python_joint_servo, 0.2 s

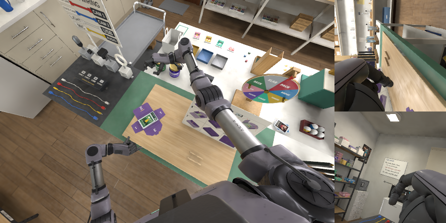R joints 56 6 38 85 -86 -66, 665 -82 295, -7 73 -68, 36 65 67, 27, tips 15 18 108, 23 75 109, 5 43 74, -11 40 66, -27 37 60. L joints -7 19 107 83 -100 -145, 331 161 91, 39 -67 -64, 82 56 -9, 66, tips 15 10 124, 25 -99 127, 5 -43 74, -11 -40 66, -27 -38 59. Torso joints 582. Base. Camera 209 -19 847, 31 -12 -94, -36 -93 0
right.servo_j([0.985, 0.104, 0.664, 1.481, -1.499, -1.160])
right.gripper.move(0.027)
right.move_thumb(0.015, 0.018, 0.108)
right.move_index(0.023, 0.075, 0.109)
right.move_middle(0.005, 0.043, 0.074)
right.move_ring(-0.011, 0.040, 0.066)
right.move_little(-0.027, 0.037, 0.060)
left.servo_j([-0.128, 0.329, 1.859, 1.442, -1.737, -2.530])
left.gripper.move(0.066)
left.move_thumb(0.015, 0.010, 0.124)
left.move_index(0.025, -0.099, 0.127)
left.move_middle(0.005, -0.043, 0.074)
left.move_ring(-0.011, -0.040, 0.066)
left.move_little(-0.027, -0.038, 0.059)
torso.move(0.582)
base.move(0.000, 0.000, 0.000)

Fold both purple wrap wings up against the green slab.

right.servo_j([0.993, 0.106, 0.652, 1.481, -1.498, -1.167])
right.gripper.move(0.026)
right.move_index(0.023, 0.075, 0.110)
right.move_middle(0.005, 0.043, 0.073)
right.move_little(-0.027, 0.038, 0.059)
left.servo_j([-0.123, 0.325, 1.856, 1.438, -1.740, -2.530])
left.move_thumb(0.015, 0.011, 0.124)
left.move_index(0.025, -0.104, 0.125)
base.move(-0.009, -0.003, 0.035)
